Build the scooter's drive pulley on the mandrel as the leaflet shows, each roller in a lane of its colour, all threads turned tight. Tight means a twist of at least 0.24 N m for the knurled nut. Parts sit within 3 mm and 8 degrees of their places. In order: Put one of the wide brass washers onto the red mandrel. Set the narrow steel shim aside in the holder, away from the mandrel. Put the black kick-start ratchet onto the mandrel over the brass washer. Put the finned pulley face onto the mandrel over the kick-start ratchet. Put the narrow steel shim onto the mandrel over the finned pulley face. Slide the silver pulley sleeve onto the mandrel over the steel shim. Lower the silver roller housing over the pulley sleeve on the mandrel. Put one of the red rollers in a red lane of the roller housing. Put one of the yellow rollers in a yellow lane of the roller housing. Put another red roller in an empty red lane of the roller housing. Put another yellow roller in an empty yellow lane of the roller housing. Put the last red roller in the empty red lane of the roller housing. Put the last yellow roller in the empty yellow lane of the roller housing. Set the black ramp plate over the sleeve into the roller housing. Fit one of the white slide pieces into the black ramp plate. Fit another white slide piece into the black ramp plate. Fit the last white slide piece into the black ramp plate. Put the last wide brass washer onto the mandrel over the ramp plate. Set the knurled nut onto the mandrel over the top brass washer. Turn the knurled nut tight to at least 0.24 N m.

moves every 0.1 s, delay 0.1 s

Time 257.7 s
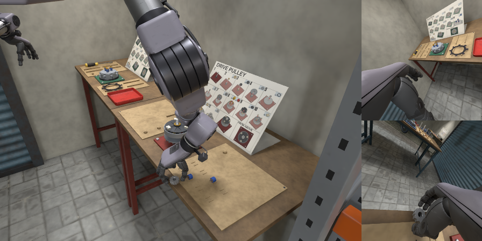C531 R494650398507600505400507497038t515520625i523573626m505572625r489540566l473538559e498539351 L307589546500600500493500400096t515512623i526395624m505394625r484394622l460398603e319549443

Rt500505500i499494500m500495500
Rt500506500i499494500m500495500
Rt500506500i500499500m500495500
R500501500t500507500m500499500
Rt501508498i500495499m500497499
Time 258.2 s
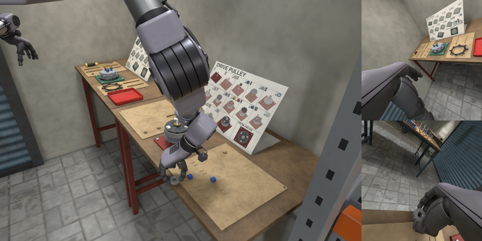C531 R494650398507600505400507497030t515524625i522569626m505567626r489540566l473538559e498538351 L307589546500600500493500400096t515512623i526395624m505394625r484394622l460398603e319549443

Rt501514496i499491498m500494497r500500497l500500498
Rt502518494i499488497m500490496
Rt502518495r500500497l500500497
R500499500t502518495i499489497r500500497
R500496500l500500498
R500492500i499489497r500500497l500500498
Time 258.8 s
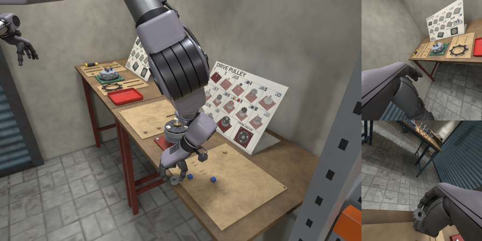C531 R494650398507600505400507497027t515525624i522567626m505566625r489540562l473538556e499538351 L307589546500600500493500400096t515512623i526395624m505394625r484394622l460398603e319549443

R500489500
R500488500r500501497l500501498
R500489500
R500493500r500501498l500501498
R500497500
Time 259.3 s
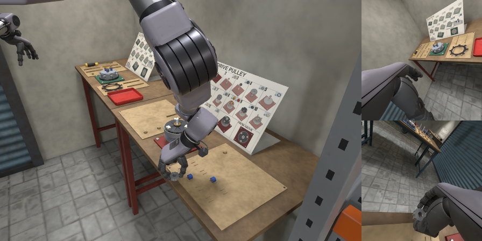C531 R494645398507600505400507497027t515525624i522567626m505566625r488541558l473539553e502534349 L307589546500600500493500400096t515512623i526395624m505394625r484394622l460398603e319549443

Rr500501498l500501498
hold
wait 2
R500492503
R500484507500499500500
R501472516499498501500
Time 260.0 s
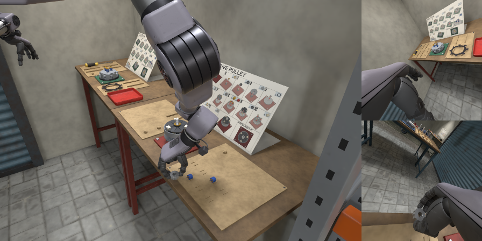C531 R494644398506600505400507497027t515525624i522567626m505566625r488542556l472540551e503533348 L307589546500600500493500400096t515512623i526395624m505394625r484394622l460398603e319549443

R501464526499497502500
R502461538498496502500
R502463546497495502500
R501469553498494502500
R502473557498494502500
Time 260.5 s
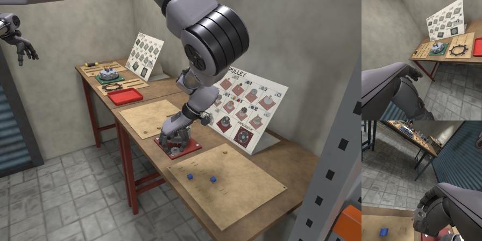C531 R495625416504600502401504490027t515525624i522567626m505566625r488542556l472540551e516528358 L307589546500600500493500400096t515512623i526395624m505394625r484394622l460398603e319549443

R502479559497495502500
R502484560497495502500
R501491558498495501500
R501496554498496501500
R500502540
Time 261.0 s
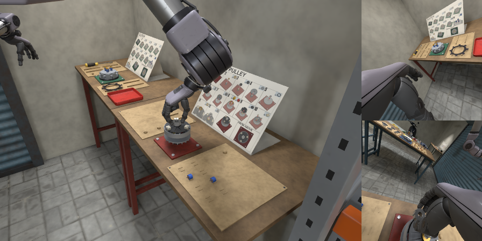C531 R497616445500600498402500481027t515525624i522567626m505566625r488542556l472540551e509545382 L307589546500600500493500400096t515512623i526395624m505394625r484394622l460398603e319549443

R500506524499499500500
R500506509
hold
hold
hold
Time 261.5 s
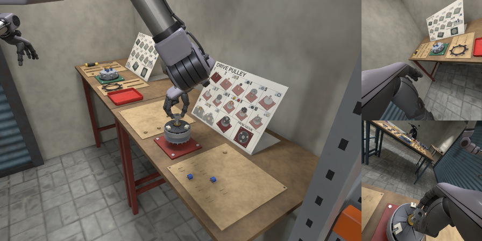C531 R497618455500600497402499479027t515525624i522567626m505566625r488542556l472540551e504550389 L307589546500600500493500400096t515512623i526395624m505394625r484394622l460398603e319549443

R501503499502500500500
R501506499503500501500
R501508499
R500508501
R499508501
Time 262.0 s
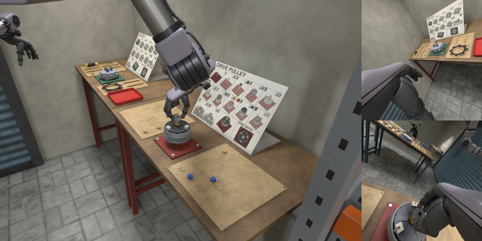C531 R497621454499600499402499479027t515525624i522567626m505566625r488542556l472540551e503550389 L307589546500600500493500400096t515512623i526395624m505394625r484394622l460398603e319549443

R500507500500504500500
R501505500500524500500
R501502500500546500500
R500500499500559500500
R500501499500561500500
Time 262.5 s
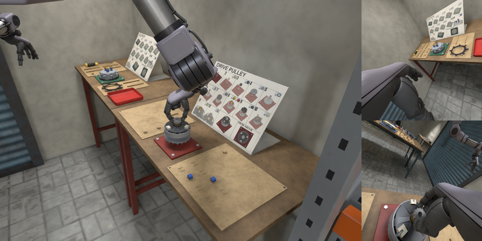C531 R497623454499600499402499522027t514525624i522567626m505566625r488542556l472540551e509544377 L307589546500600500493500400096t515512623i526395624m505394625r484394622l460398603e319549443

R500501499501560500500
R500501499501558500500
R500501499501556501500
R500501499501556500500t504518496i499488497r500501500
R500501500501555500500
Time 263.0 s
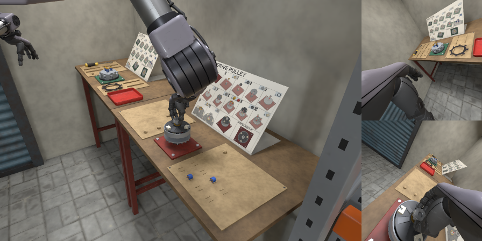C531 R497623455498600500468499595027t514525624i522567626m505566625r488542556l472540551e496544357 L307589546500600500493500400096t515512623i526395624m505394625r484394622l460398603e319549443

R499501499501555499500
R499501499500557499500
R499501500500560499500
R499501500500562500500
R499501500500561499500
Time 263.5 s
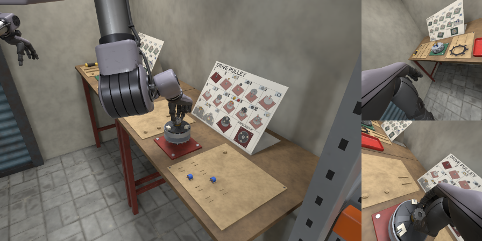C531 R497623455499600502563499578027t515525625i522567626m505566625r488543556l472540551e464554359 L307589546500600500493500400096t515512623i526395624m505394625r484394622l460398603e319549443

R499501500500562499500
R499501500500563500500
R500501500499562500500
R500501501499562500500
R499501501499561500500
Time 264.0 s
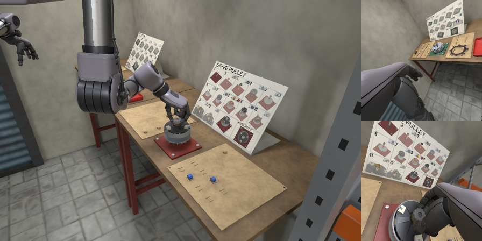C531 R497623455500600503600500491027t515525625i522567626m505565625r488543556l472540551e453561377 L307589546500600500493500400096t515512623i526395624m505394625r484394622l460398603e319549443

R500501500499563500500
R500500500498551501500t501510498i499494499m500496499
R500500501498528501500t500501500i500499500m500499500
Rt500499500i500501500m500501500
hold
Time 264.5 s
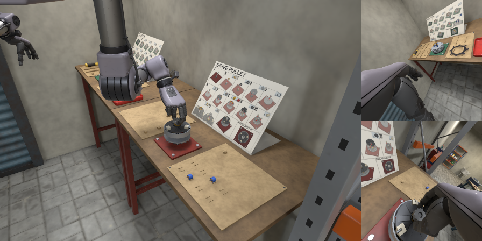C531 R497623455501600501557500418028t514524625i522567626m505566625r488543556l472540551e459563399 L307589546500600500493500400096t515512623i526395624m505394625r484394622l460398603e319549443

R499500500500500500500t501499500i500501500m500501500
Ri500501500
Rt501496500i500504500m500504500
Rt501495499i501507499m500507499r500498504l500499504
Rt500497500i501505500m500506500r500499505l501498505
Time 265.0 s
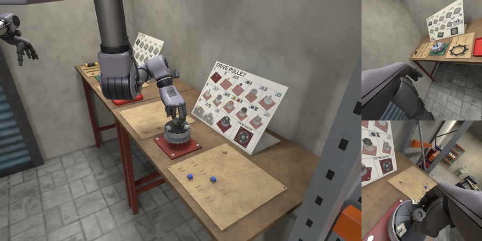C531 R497623455501600500556500417034t515521625i523570626m505569625r488543556l472540551e459563399 L307589546500600500493500400096t515512623i526395624m505394625r484394622l460398603e319549443

Ri500502500m500503500r500500506l501498506
Rt500501500r500499506l500499504
Rl500500503
Rr500498504l500500502
hold
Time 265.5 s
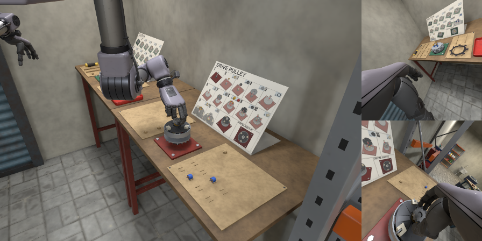C531 R497623455501600500556500417040t515519624i523574626m505574625r489541564l473538558e459563399 L307589546500600500493500400096t515512623i526395624m505394625r484394622l460398603e319549443

hold
R501501500500477500500
R501501501500455501500
R499502499499443501500
R500500500500443500500
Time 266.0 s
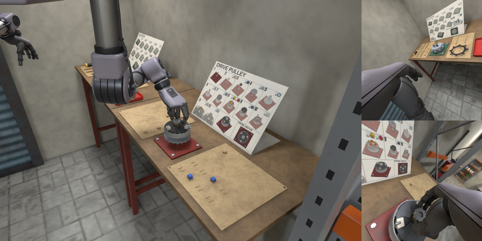C531 R497624455500600500589500454040t515520624i523574626m505574625r489540566l473538559e454562388 L307589546500600500493500400096t515512623i526395624m505394625r484394622l460398603e319549443

R500500500500442500500
R499500500500440500500
R500500500501442500500
R500499500502442500500
R500499499502441500500
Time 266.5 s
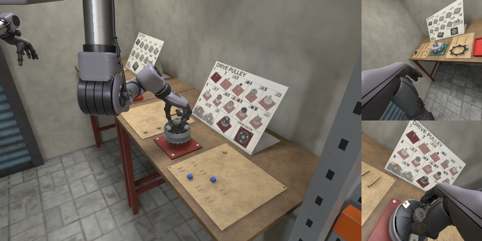C531 R497624455500600499585501552040t515520624i523574626m505574625r489540566l473538559e459557364 L307589546500600500493500400096t515512623i526395624m505394625r484394622l460398603e319548443

R500499500501442500500
R500499500501441500500
R500499500501442501500
R500499500501444501500
R500499500501444501500
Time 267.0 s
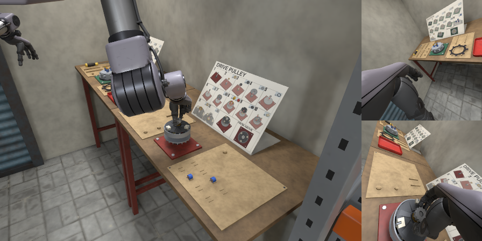C531 R497624454501600499501501600040t515520624i523574626m505574625r489540566l473538559e485548356 L307589546500600500493500400096t515512623i526395624m505394625r484394622l460398603e319549443

R501498500500443501500
R501498500500443501500
R500498501500442501500
R500499500500442502500
R500499501500441502500
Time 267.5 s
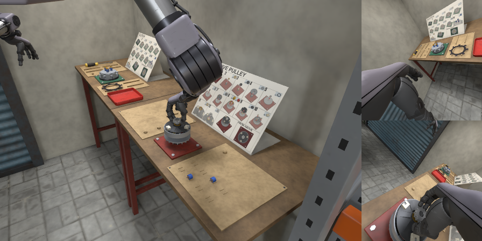C531 R497624454501600500416501554040t515520624i523574626m505574625r489540566l473538559e508542370 L307589546500600500493500400096t515512623i526395624m505394625r484394622l460398603e319549443

R501499501500441501500
R500499501499442501500
R500499500499445501500t500501500i500497499m500499500
R500498501499462501500t500505500i499493499m500496500
R500499500499484500500m500495500
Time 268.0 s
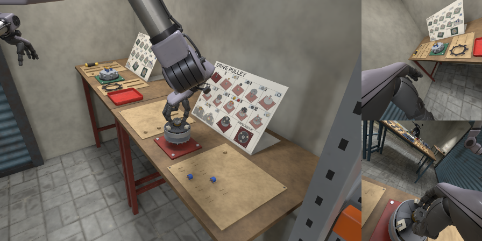C531 R497624455499600501406500466037t515521624i523571625m505573625r489540566l473538559e500552392 L307588546500600500493500400096t515512623i526395624m505394625r484394622l460398603e319549443

Rt500505500
R500500500t500504500i500501500m500495500
Rt500499500m500495500
Rt500501500i500501500m500500499
Rt500507499i500497500m500498499r500500499l500500499
Rt501514497i499493499m500495498r500500497l500500497
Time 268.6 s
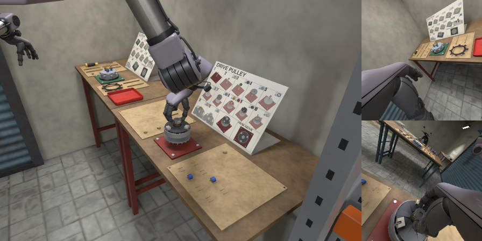C531 R497623454500600500407500463031t515523625i522569625m505569625r489540566l473538559e499553393 L307589546500600500493500400096t515512623i526395624m505394625r484394622l460398603e319549443

Ri500494499
R500500500500502500500t501512497i500494499m500493498r500500497
R500500500500520500500r500500497l500500498
R499500500500542500500l500500498
R499500500500555500500t500513497i500494499m500493498r500500497l500500498
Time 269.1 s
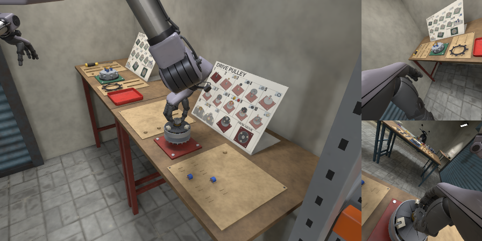C531 R497624454500600500402500481027t515526624i522567625m505568625r489540562l473538556e504550387 L307588546500600500493500400096t515512623i526395624m505394625r484394622l460398603e319549443

R499500500500558500500t501514496i499493498r500500497l500501498
R500500500500559500500t501516496i499492498m500491497l500501498
R500501501501559500500t502517495r500501498l500501498
R500501501501559500500r500501498l500501498
R500500501501557499500
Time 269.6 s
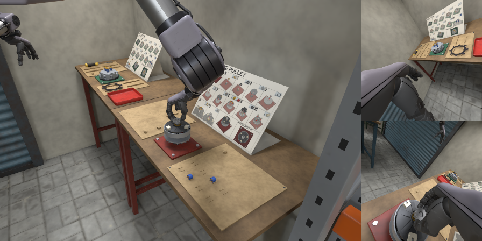C531 R497624454500600499432501574027t515526624i522567625m505568625r488540558l473539553e505542364 L307589546500600500493500400096t515512623i526395624m505394625r484394622l460398603e319549443

R500500501501558499500
R500500501501556499500r500501499l500501499
R500500501501558499500
R500500501500558498500
R501500501500558498500
